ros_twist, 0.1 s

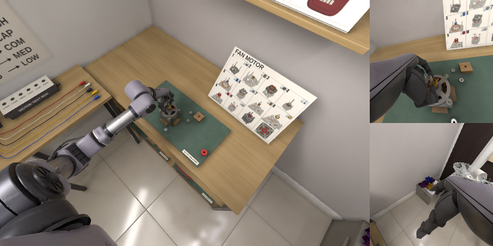R 402 -362 246, 31 13 -94, 38 -92 0, 96, tips 15 -12 123, 26 105 124, 5 106 125, -16 106 122, -40 102 103. L 485 414 116, 5 -32 -94, -93 -36 8, 10, tips 16 -27 109, 22 -60 111, 5 -44 67, -12 -41 60, -27 -39 55. Base. Head 43 63. Camera 206 43 833, 33 31 -89, 68 -73 0

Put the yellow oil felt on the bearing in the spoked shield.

right_twist: {linear: {x: 0.000, y: 0.000, z: 0.000}, angular: {x: 0.00, y: 0.00, z: 0.00}}
right_gripper: {position: 0.096}
right_thumb: {thumb_x: 0.000, thumb_y: 0.000, thumb_z: 0.000}
right_index: {index_x: 0.000, index_y: 0.000, index_z: 0.000}
right_middle: {middle_x: 0.000, middle_y: 0.000, middle_z: 0.000}
right_ring: {ring_x: 0.000, ring_y: 0.000, ring_z: 0.000}
right_little: {little_x: 0.000, little_y: 0.000, little_z: 0.000}
left_twist: {linear: {x: 0.002, y: -0.003, z: -0.006}, angular: {x: 0.00, y: 0.00, z: 0.00}}
left_gripper: {position: 0.000}
left_thumb: {thumb_x: 0.000, thumb_y: 0.000, thumb_z: 0.000}
left_index: {index_x: 0.000, index_y: 0.000, index_z: 0.000}
left_middle: {middle_x: 0.000, middle_y: 0.000, middle_z: 0.000}
left_ring: {ring_x: 0.000, ring_y: 0.000, ring_z: 0.000}
left_little: {little_x: 0.000, little_y: 0.000, little_z: 0.000}
cmd_vel: {linear: {x: 0.000, y: 0.000}, angular: {z: 0.00}}
head: {pan: 0.00, tilt: 0.00}
